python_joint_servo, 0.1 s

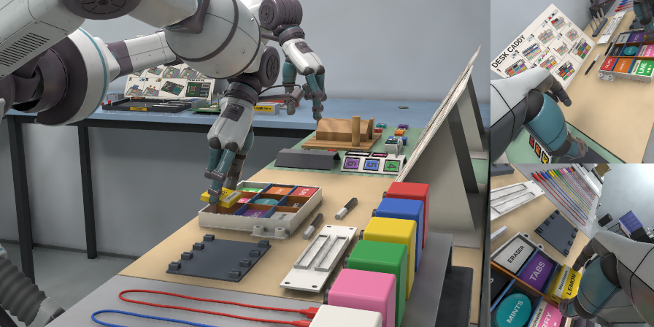R joints 154 14 -116 108 117 -104 169, 587 -15 65, -19 -1 -98, -1 -100 1, 41, tips 21 17 153, 21 101 155, 8 55 79. L joints -18 96 68 117 101 -64 -3, 633 391 154, 0 0 -100, -81 59 0, 50, tips 21 -10 153, 21 -106 155, 9 -54 93. Torso joints 293. Base. Camera 1042 -1148 406, -33 91 -23, 94 34 -2
right.servo_j([2.680, 0.243, -2.032, 1.877, 2.036, -1.821, 2.944])
right.gripper.move(0.041)
right.move_thumb(0.021, 0.017, 0.153)
right.move_index(0.021, 0.101, 0.155)
right.move_middle(0.008, 0.055, 0.079)
left.servo_j([-0.320, 1.673, 1.188, 2.047, 1.766, -1.111, -0.049])
left.gripper.move(0.050)
left.move_thumb(0.021, -0.010, 0.153)
left.move_index(0.021, -0.106, 0.155)
left.move_middle(0.009, -0.054, 0.093)
torso.move(0.293)
base.move(0.000, 0.000, 0.000)

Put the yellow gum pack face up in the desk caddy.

right.servo_j([2.677, 0.243, -2.033, 1.877, 2.033, -1.819, 2.944])
right.gripper.move(0.025)
right.move_thumb(0.022, 0.032, 0.151)
right.move_index(0.022, 0.087, 0.154)
left.move_thumb(0.022, -0.009, 0.153)
